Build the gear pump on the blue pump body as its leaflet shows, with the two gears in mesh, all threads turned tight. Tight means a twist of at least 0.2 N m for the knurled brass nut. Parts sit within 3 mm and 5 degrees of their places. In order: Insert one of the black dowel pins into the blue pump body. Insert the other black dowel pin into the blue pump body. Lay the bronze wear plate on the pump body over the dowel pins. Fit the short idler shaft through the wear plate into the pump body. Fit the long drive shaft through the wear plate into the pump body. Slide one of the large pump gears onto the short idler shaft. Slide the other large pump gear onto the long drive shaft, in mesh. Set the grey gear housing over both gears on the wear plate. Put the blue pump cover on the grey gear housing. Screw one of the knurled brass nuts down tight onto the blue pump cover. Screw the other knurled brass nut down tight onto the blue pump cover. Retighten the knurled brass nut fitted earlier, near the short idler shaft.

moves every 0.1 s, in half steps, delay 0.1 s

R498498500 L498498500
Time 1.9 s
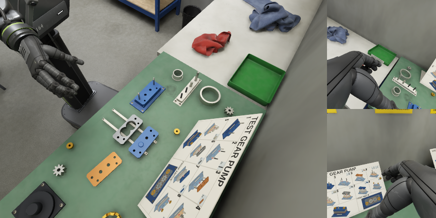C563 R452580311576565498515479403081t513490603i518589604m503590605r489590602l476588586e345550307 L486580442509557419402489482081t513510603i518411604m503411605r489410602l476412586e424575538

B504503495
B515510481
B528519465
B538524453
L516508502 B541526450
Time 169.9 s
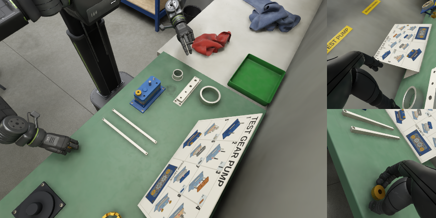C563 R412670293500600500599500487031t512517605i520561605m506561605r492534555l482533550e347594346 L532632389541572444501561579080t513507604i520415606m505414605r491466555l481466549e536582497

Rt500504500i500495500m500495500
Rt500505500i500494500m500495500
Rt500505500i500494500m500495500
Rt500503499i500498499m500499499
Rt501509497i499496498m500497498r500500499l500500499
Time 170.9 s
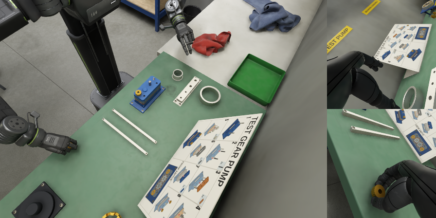C563 R412670293500600500599500487018t513524604i520555605m505554605r492534553l483533548e347594346 L532632389541572444501561579080t513507604i520415606m505414605r491466555l481466549e536582497

R500482504i499491497r500500498l500500498
R500476502
R500470502m500494498r500500498l500500498
R500468502
R500470502
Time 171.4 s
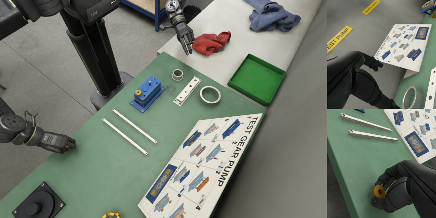C563 R412666293500600500599500487018t512523604i520554605m505554605r492533550l482533545e345594347 L532632389541572444501561579080t513507604i520415606m505414605r491466555l481466549e536582497

R498480504
Ri499492498r500501499l500501499
R500494504
R500496502
hold
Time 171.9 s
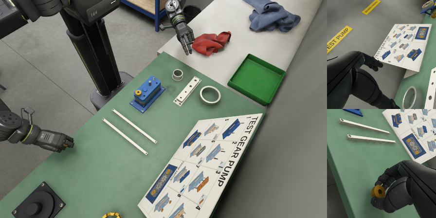C563 R412662293500600500599500487018t512524604i520554605m505554605r492534548l482534544e344593348 L532632389541572444501561579080t513507604i520415606m505414605r491466555l481466549e536582497

Rr500501499l500501499
R506496508500498500500
R518492518500496500500
R534484532500492500500
R552476548500488500500
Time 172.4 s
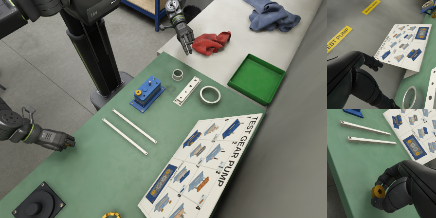C563 R414662294500600500599500488018t512524604i520554605m505554605r492535547l482535543e344593348 L532632389541572444501561579080t513507604i520415606m505414605r491466555l481466549e536582497

R570470564500484500500
R584466576500480500500
R594464584500478500500
R598462588500476500500
R598462590502476498500
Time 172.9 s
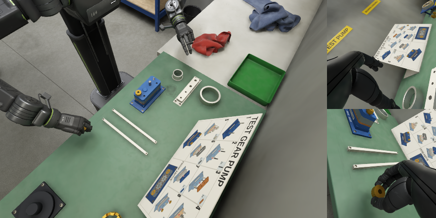C563 R430656308500600499600500501018t512524604i520554605m505554605r492535547l482535543e346592346 L532632389541572444501561579080t513507604i520415606m505414605r491466555l481466549e536582497

R598464590502476498500
R598464590502476498500
R600466590500476500500
R600466590500476500500
R600468590500476500500e586482456 Le500500502
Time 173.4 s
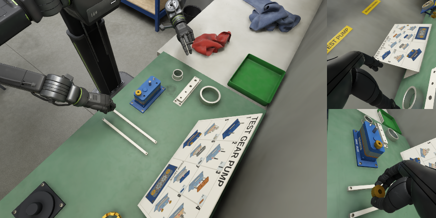C563 R451648327500600500598500519018t512524604i520554605m505554605r492535547l482535543e356591339 L532632389541572444501561579080t513507604i520415606m505414605r491466555l481466549e536582497

R600470590500476498500e594480458
R600472590500476498500e602476462
R600474590500476498500e608478466
R600476592500476498500e616480472
R600482592502476500500e626482480
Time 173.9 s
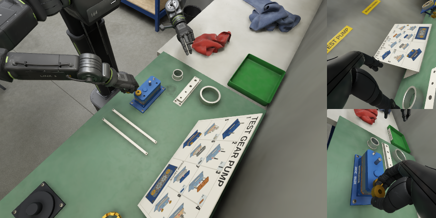C563 R472643345500600500593500536018t512524604i520554605m505554605r492535547l482535543e376587330 L532632389541572444501561579080t513507604i520415606m505414605r491466555l481466549e536582497

R602488592502474500500e630482488
R594498586500476498500
R582508574500480498500
R560518556500486498500
R538524536
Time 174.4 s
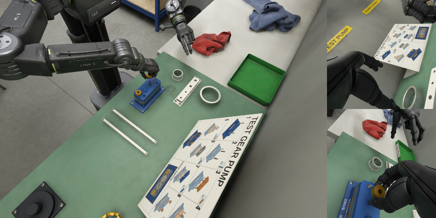C563 R492642363499600500586501551018t512524604i520554605m505554605r492535547l482535543e402583328 L533632389541572444501561579080t513507604i520415606m505414605r491466555l481466549e536582497

R518522518500496498500
R506514508
hold
hold
hold
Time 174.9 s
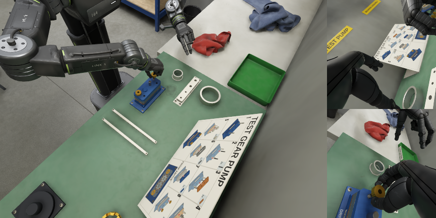C563 R496646366500600500584500554018t512524604i520554605m505554605r492535547l482535543e409585328 L533632389541572444501561579080t513507604i520415606m505414605r491466555l481466549e536582497

R498506502
R496512502
R496514502
R498510500
R498510500
R498510502
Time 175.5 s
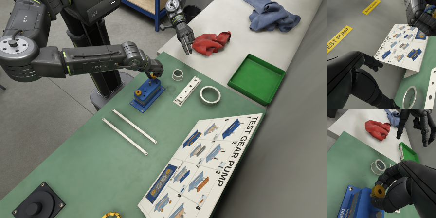C563 R496648366500600500584500554018t512524604i520554605m505554605r492535547l482535543e409586328 L533632389541572444501561579080t513507604i520415606m505414605r491466555l481466549e536582497

R498510502
R498506502500506500500
R498504500500538500500
R496504500500574500500
R496502502500602500500
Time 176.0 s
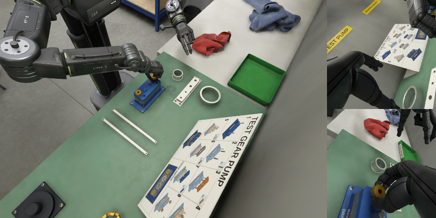C563 R496649366500600500588500548018t512524604i520555605m505554605r492535547l482535543e409586328 L533632389541572444501561579080t513507604i520415606m505414605r491466555l481466549e536582497

R498502502500616500500t501513496i498490497r499501500e520508502
R500500500500620498500
R500500500500616496500t503512497m500493497
R500500500498584496500
hold
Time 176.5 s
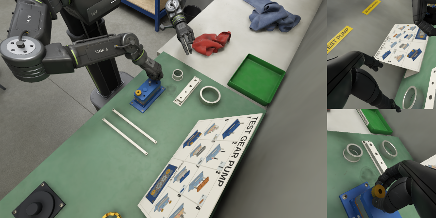C563 R496650366499600501596501472018t511524604i520554605m505554605r491536547l481535543e413588329 L533632389541572444501561579080t513507604i520415606m505414605r491466555l481466549e536582497

hold
Rt504515496i499492498
hold
hold
Rt502507498i499496498m500497499
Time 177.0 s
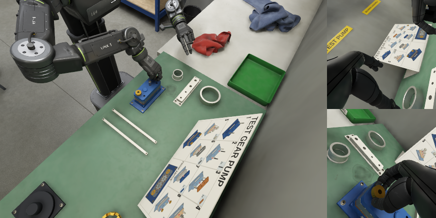C563 R496650366500600500589500454018t511523604i520553605m505553604r491536547l481535543e417589330 L533632389541572444501561579080t513507604i520415606m505414605r491466555l481466549e536582497

Rt499500500i499500500m500499500
Rt500499500i500501500m500501500
Rt500499500i500502500m500502500
Rt500498500i500502500m500503500
Rt500498500i500503500m500503500
Rt501492500i500509500m500508500r500500502l500499503
Rt501492500i500510500m500509500r500499503
Rt501494500m500508500r501497504l501499505
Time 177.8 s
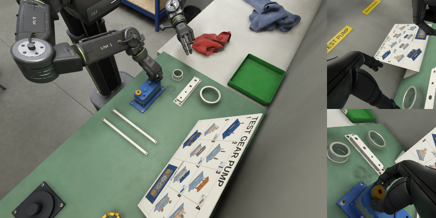C563 R496650366500600500589500454029t511518604i520559605m505559605r491536548l481535543e417589330 L533632389541572444501561579080t513507604i520415606m505414605r491466555l481466549e536582497

Rt501497500r500499505
Rt501499500r500500503l500500502
Rr500501503l500500501
R502498498r500500502l500500501
R508498496
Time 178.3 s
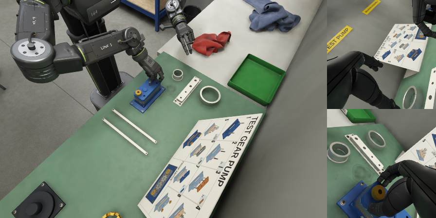C563 R496650366500600500589500454042t512512604i520566605m505567605r492534554l482534548e417589330 L533632389541572444501561579080t513507604i520415606m505414605r491466555l481466549e536582497

R516496492
R520494490e512492504 Le500498498
R520494494r500500501e514494504
R520496504e520496506
R522498508e522498506
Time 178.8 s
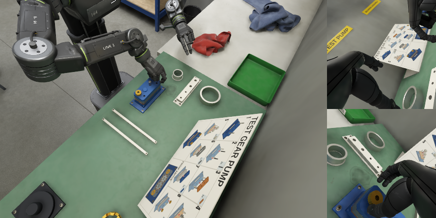C563 R499649365500600500589500454046t512508605i520566605m505567605r492534555l482534549e419589330 L533632389541572444501561579080t513507604i520415606m505414605r491466555l481466549e536582497

R524498508t502508500
R526498500t503510500
R524498490t502513500l500499501
R516498480t500515500
R508500474t497516499
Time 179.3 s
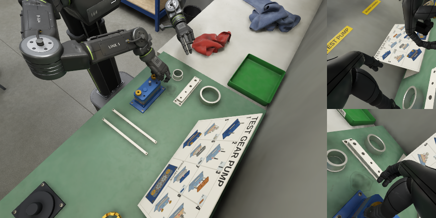C563 R504649366500600500589500454050t516504605i520566605m505567605r492534556l482533549e423588332 L533632390541572444501561579080t513507604i520415606m505414605r491466555l481466549e536582497

R496500474t494512499l501500500
R486500476t492507499
R476500482t493501499
R474500492t496497500
R474500504t497494501
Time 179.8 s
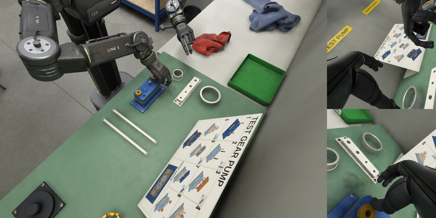C563 R504649361500600500589500454031t513523603i520566605m505567605r492534556l482533550e420588331 L533632389541572444501561579080t513507604i520415606m505414605r491466555l481466549e536582497

R478500512t499492501
R482500520t500490501
R488500526t503488501
R498500528t505487501
R508500528t508488501
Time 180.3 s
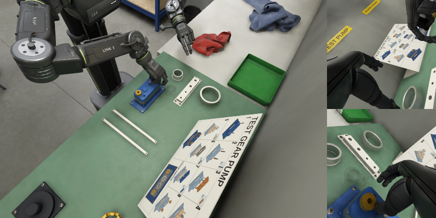C563 R500649362500600500589500454036t505518603i520566605m505567605r492534556l482533550e417589330 L533632389541572444501561579080t513507604i520415606m505414605r491466555l481466549e536582497

R518498524t511493501e526496508
R524498514t512499501e526496508
R526498502t510504501e520496506
R524500492t507507501e514498504
R516500482t503510501
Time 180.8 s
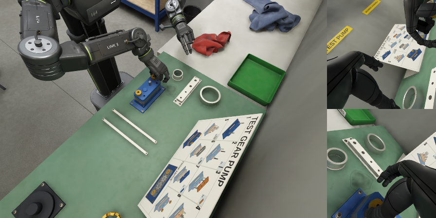C563 R502649366500600500589500454052t515502604i520566605m505567605r492534556l482533550e422589332 L532632389541572444501561579080t513507604i520415606m505414605r491466555l481466549e536582497

R508500478t499511500
R498500476t498511500
R488500476t495510500
R478500480t493506500
R472502488t491502500
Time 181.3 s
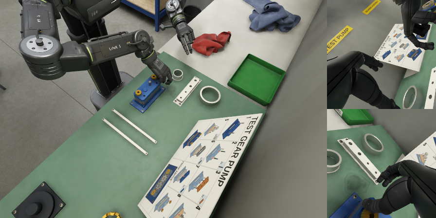C563 R505649362500600500589500454039t524515604i520566605m505567605r492534556l482533550e421588331 L533632390541572444501561579080t513507604i520415606m505414605r491466555l481466549e536582497

R470502498t489496500
R472502508t488491501
R476502518t486486501
R484502526t489481502
R490502526t494478502
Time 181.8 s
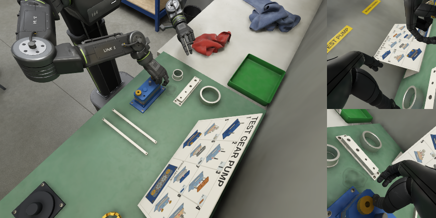C563 R501649361500600500589500454027t511528602i520566605m505567605r492534556l482533550e418588330 L533632389541572444501561579080t513507604i520415606m505414605r491466555l481466549e536581497

R496502520t500480501
Rt504487500
Rt507498501
Rt507506501
Rt506508501
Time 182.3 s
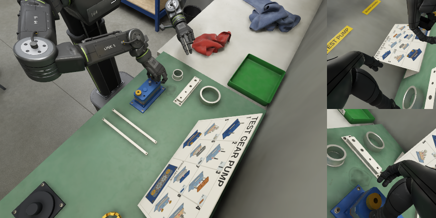C563 R500649364500600500589500454051t507503604i520566605m505567605r492534556l482533550e419589330 L533632389541572444501561579080t513507604i520415606m505414605r491466555l481466549e536581497

Rt504508500
Rt504509500
Rt504510500
Rt505510500
R506500506t505511500
R514500510t505512500
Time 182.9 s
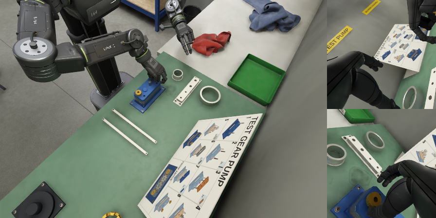C563 R499649364500600500589500454047t511507604i520566605m505567605r492534556l482533550e419589330 L532632389541572444501561579080t513507604i520415606m505414605r491466555l481466549e536582497

R522500510t506513499
R526500506t506515499
R526500496t504516499
R522500486t500516499
R512498478t497511499
